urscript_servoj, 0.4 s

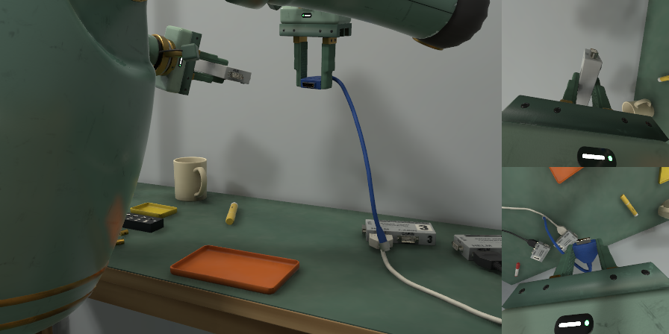R joints 80 49 -53 108 134 -141 -54, 496 -264 291, 13 2 -99, 34 94 6, 39. L joints 46 8 -55 115 9 -76 144, 549 -66 307, 88 -44 -18, -8 23 -97, 23. Torso joints 296. Camera -357 -458 311, 92 33 -19, 34 -94 0
servoj([1.3992, 0.8618, -0.9319, 1.8885, 2.3329, -2.4541, -0.9415]) # right
rq_move(165) # right
servoj([0.8099, 0.1329, -0.9581, 2.0072, 0.1638, -1.3212, 2.5194]) # left
rq_move(201) # left
set_torso([0.296])

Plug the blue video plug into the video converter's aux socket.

servoj([1.4948, 0.8454, -1.0419, 1.8479, 2.3800, -2.4142, -0.7197]) # right
rq_move(187) # right
servoj([0.8097, 0.1334, -0.9585, 2.0082, 0.1615, -1.3200, 2.5194]) # left
rq_move(255) # left
